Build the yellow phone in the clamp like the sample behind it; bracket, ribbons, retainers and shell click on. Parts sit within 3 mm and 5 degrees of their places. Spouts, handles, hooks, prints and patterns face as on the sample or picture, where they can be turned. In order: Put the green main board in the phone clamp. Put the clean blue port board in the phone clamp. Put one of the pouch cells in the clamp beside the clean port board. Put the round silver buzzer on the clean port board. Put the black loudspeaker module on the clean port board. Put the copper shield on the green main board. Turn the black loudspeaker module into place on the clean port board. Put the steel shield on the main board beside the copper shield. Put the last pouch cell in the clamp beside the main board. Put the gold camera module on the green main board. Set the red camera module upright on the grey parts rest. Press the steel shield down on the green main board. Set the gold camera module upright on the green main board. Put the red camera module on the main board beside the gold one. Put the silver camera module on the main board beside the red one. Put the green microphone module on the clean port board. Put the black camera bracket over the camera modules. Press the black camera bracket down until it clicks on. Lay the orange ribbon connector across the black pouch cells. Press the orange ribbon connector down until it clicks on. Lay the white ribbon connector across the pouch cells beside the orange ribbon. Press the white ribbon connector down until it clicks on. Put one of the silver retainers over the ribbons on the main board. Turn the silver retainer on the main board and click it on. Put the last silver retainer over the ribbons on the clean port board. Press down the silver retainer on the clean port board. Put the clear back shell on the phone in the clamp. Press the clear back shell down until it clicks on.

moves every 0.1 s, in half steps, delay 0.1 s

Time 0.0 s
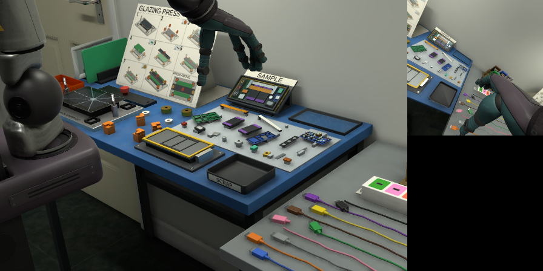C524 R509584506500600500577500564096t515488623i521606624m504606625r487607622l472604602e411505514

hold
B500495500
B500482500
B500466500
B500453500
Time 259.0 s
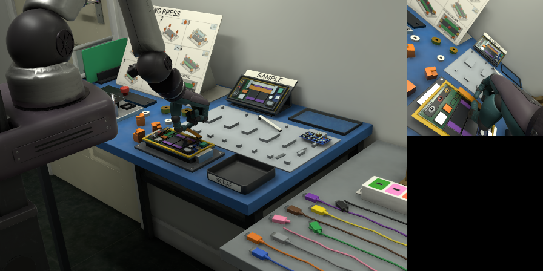C524 R482644571496600501563502577000t518534607i519555608m506544568r490541561l478541555e453506558

R488512474
hold
hold
hold
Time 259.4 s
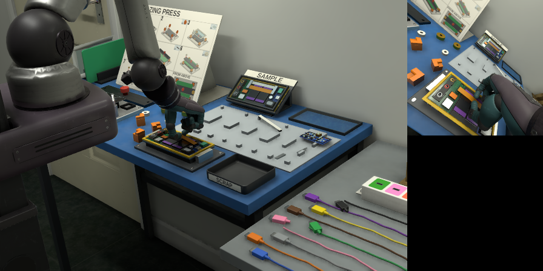C524 R479646567496600501563501578000t518534607i519555608m506544568r490541561l478541555e454509560

hold
R500500500500498500500
R500502500
R500504500
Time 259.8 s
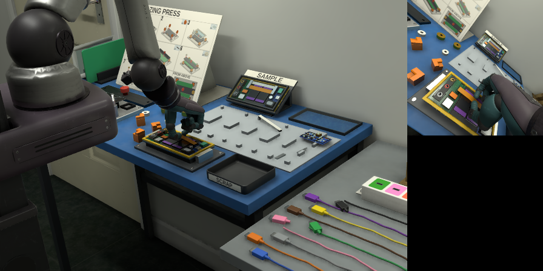C524 R479646567496600501563502578000t518534607i519555608m506544568r490541561l478541555e454509560

R501506498500498500500
R501508498
R501508498
R499508497
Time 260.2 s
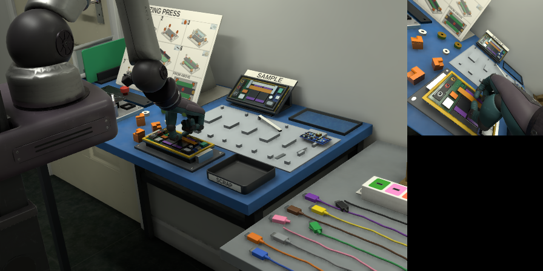C524 R479647567496600501562502579000t518534607i519555608m506544568r490541561l478541555e455510561

R499506497
R499508497
R499510497
R499512497
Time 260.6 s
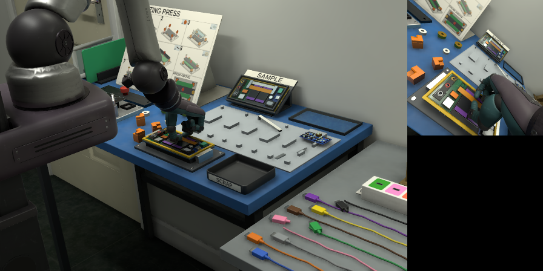C524 R479647567496600501562501579000t518534606i519555607m506544568r490541561l478541555e455511561

R501500498500500500500
R499498497
hold
R499500497
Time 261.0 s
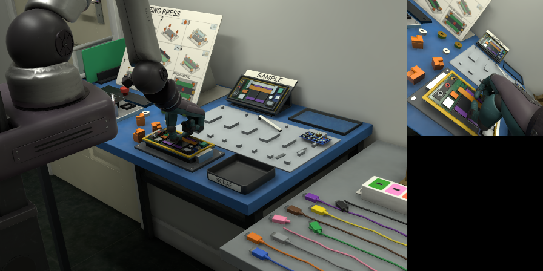C524 R479647567496600501562501579000t518534606i519555608m506544568r490541561l478541555e455511561

hold
hold
Ri500498500
Rt500501500i500499500
Rt500499500i500501500
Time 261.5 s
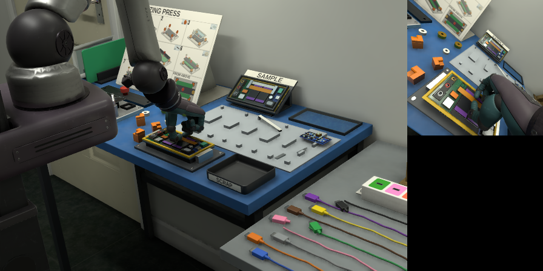C524 R479647567496600501562501579000t518534606i519555608m506544568r490541561l478541555e455511561

Rt500497501i500503500
Rt500496501i499504500
Rt500497500
Rt500498500
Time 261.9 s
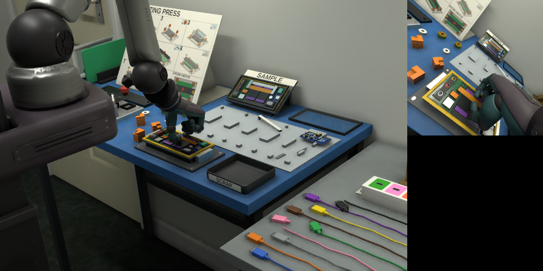C524 R479647567496600501562501579004t518532607i518558607m506544568r490541561l478541555e455511561

R499496497t500498500
R499494497t500501500
R499490497i500501501
R499488497t500502500i500502500m500500502r500500502l500500502
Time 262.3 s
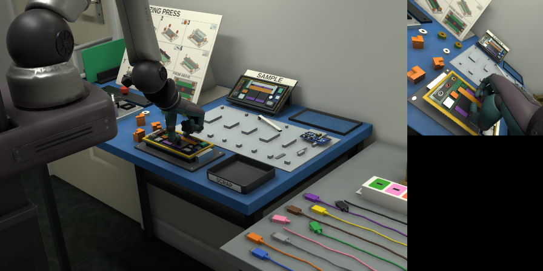C524 R479647567496600501562501579006t518531607i518559608m506544568r490541561l478541555e455510561

R501488498m500499503r500499503l501499503
R503490499503500499500m500499504
R507494505505500498500m500500502r500499503l501499503
R510498508508500494500m500500502r500500502
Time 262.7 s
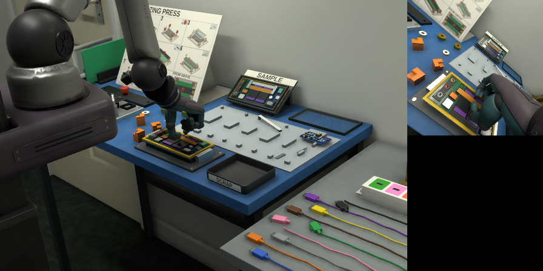C524 R479645568497600502562501579005t518532607i518561608m506543572r490540564l479540558e455509560

R511504510508500494500m500501502r500500502
R508506507506500494500
R505506504
hold
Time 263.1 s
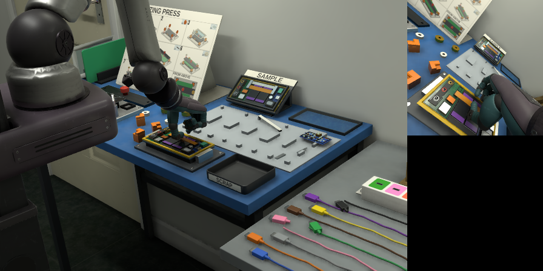C524 R481646569500600505562496579005t518532607i518561608m506543574r490540566l479539560e455511561

hold
hold
R501500498502500501500
R501502498
R501506498
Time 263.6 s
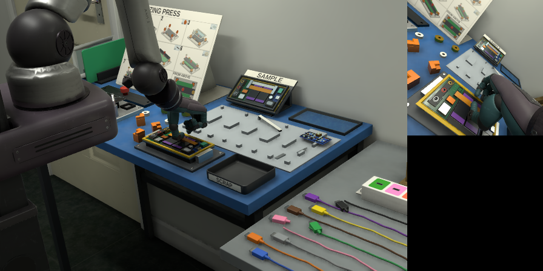C524 R481646570500600506562495579005t518532607i518561608m506544574r490540566l479539560e455512562

R501508498
R499510497
R499512497
R497516497
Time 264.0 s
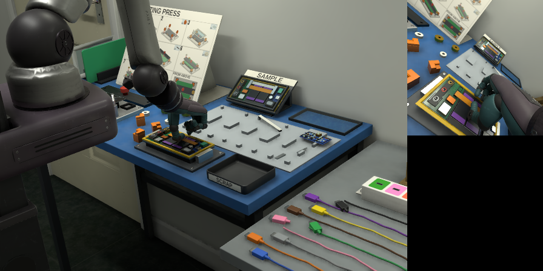C524 R481647570500600506562495579005t518533606i518561608m506544574r490540566l479539560e456513562

R497518497
R499522497
R499524497t500498504
R498526499
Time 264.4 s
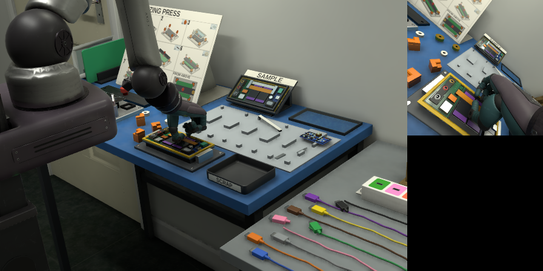C524 R481648569500600506562495578002t517535602i518561608m506544574r490540566l479539560e456514563

R498530499t500496506
R498532499500500500500t500495508
R498536499t500494508
R504502501t500493510
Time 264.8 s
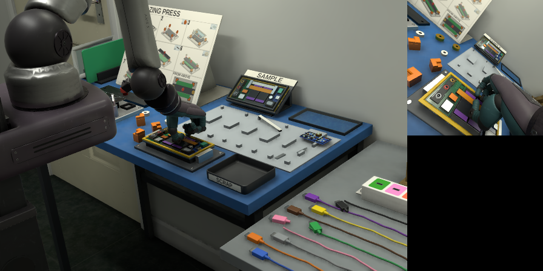C524 R481648569500600507562494578001t517536601i518562607m506544574r490540566l479539560e456515564

Rt500492511i499500502
Rt500491511
Rt500490509
R501510498t500491508i500499499
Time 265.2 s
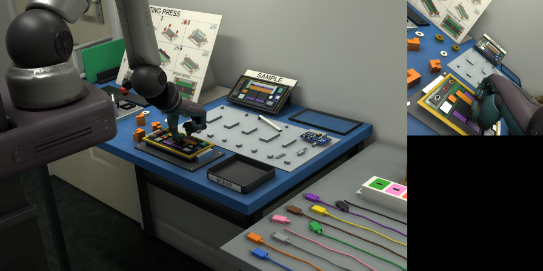C524 R481647569500600506562495578003t517534605i518562609m506544574r490540566l479539560e456513562

Rt500491508
R501510498t500491507
R501502498
R501496498t500491506
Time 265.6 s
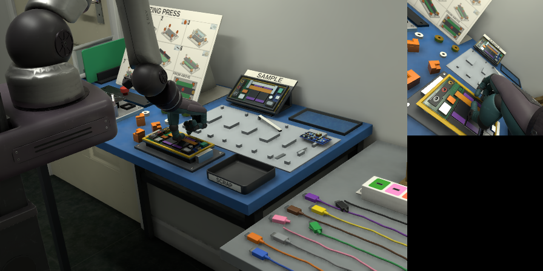C524 R481647570500600506562495578004t518534608i518561608m506544574r490540566l479539560e456512562

R499494496t500491505
R498498495
Rt500493502
Rt500495501
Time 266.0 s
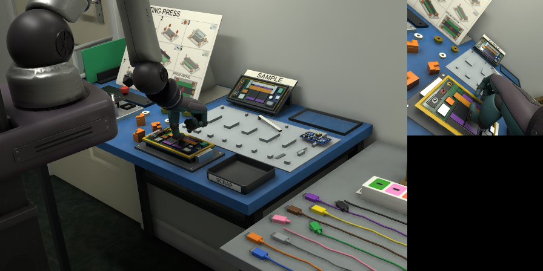C524 R482646570500600506562495578008t518530611i518561608m506544574r490540566l479539560e456511561

Rt500497500
Rt500500499
R504496499t500504496i500498499
R514490503500502500500t500507494i501496498m500500498r500500498l500500498
R532486511502506501500t500509494i501494497m500500497r500500497l500500497
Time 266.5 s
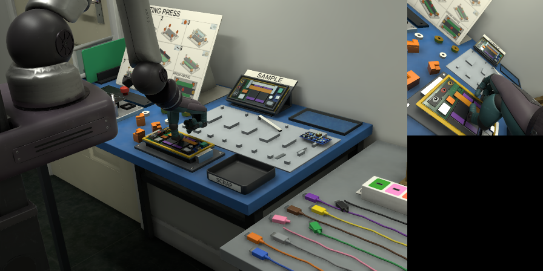C524 R481646570500600506562495578008t518529609i518561608m506544574r490540566l479539560e456511561

R550486520502508501500m500500497r500500497l501500497
R572488530504512501500t500498502i499503502m500500502r500500502l500500502
R594490540504516501500m500500502r500500502l500500502
R609492547503518503500m500500502r500500502
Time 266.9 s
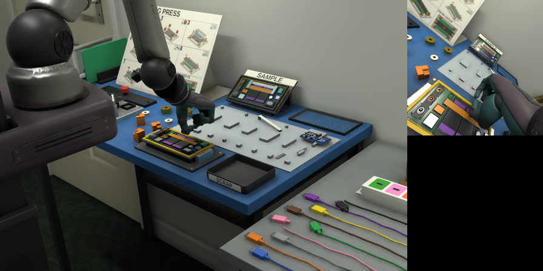C524 R488644573500600507565495576000t518537604i519556605m506543571r490540563l479539557e458509558

R618494550503520503500m500500501r500500501l500500501e543506481
R622498552503518503500e546514484
R622504552503520503500m500500501e551524488
R622510552503520503500e555534488
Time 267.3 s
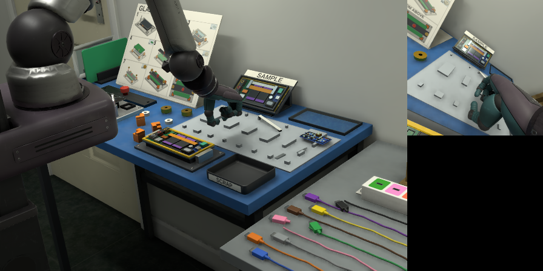C524 R506643581499600509572495569004t518533607i518561608m506543574r490540566l479539560e465509555

R620514551506520502500
R609520547504518501500
R594524540504516501500
R568528529
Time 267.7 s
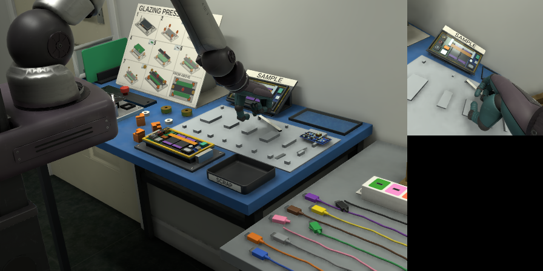C524 R525645590498599511579495561005t518533607i518561608m506543574r490540566l479539560e474515553

R546530519502508501500
R525524509
hold
hold
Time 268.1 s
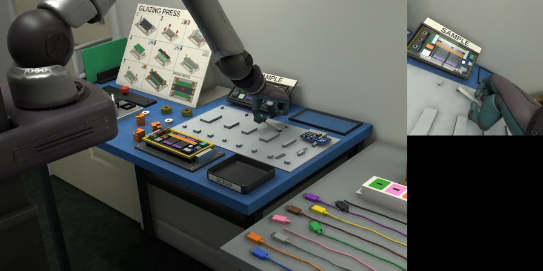C524 R535650594497599512583496556005t518533607i518561608m506543574r490540566l479539560e480521553

hold
hold
R500504500501500498500
R500510500
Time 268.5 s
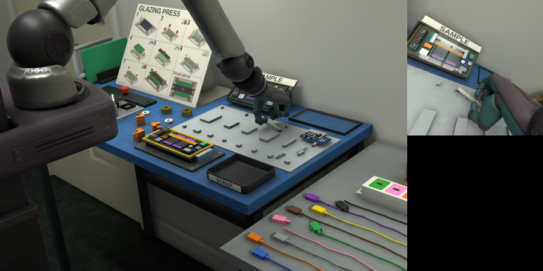C524 R535651594498599512583495556005t518533607i518561608m506543574r490540566l479539560e480522553

R500510500501498498500
hold
hold
hold
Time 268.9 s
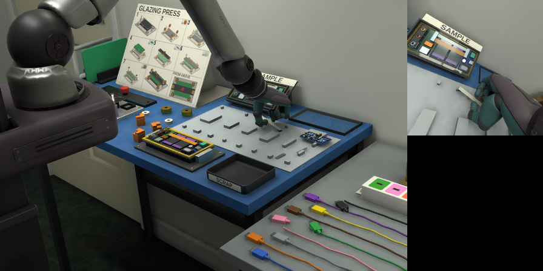C524 R535652594498599512582494557005t518533607i518561608m506543574r490540566l479539560e480524554

Rt500505500i501495500
hold
Ri501495500
Ri500495500
Rt500497499i500499499
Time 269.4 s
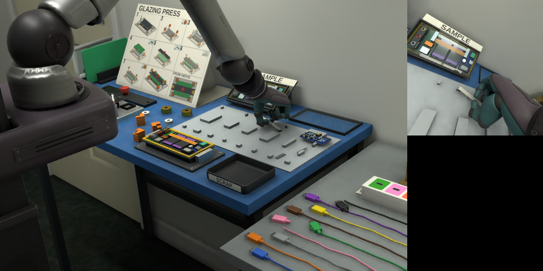C524 R535652594498599512582494557000t518537607i519556608m506543574r490540566l479539560e480524554

Rt500499498i500498498m500500498r500500498l500500498
Rm500500497r500500497
Rt500502499i500498499m500500497r500500497l501500497
R499496497m500500497r500500497
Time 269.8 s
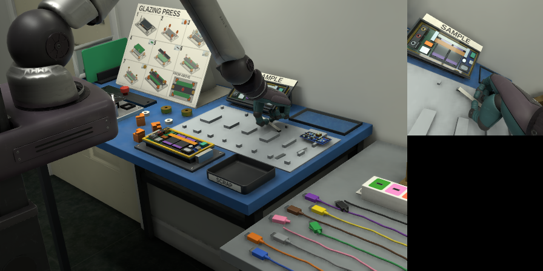C524 R535653594498599512582494557000t518535605i519555607m507543572r490540564l478539558e480524554

R497490497m500500497r500501498l501501498
R493482495
R479472488500498500500r500501499l500501499
R459466479498494499500l500500499
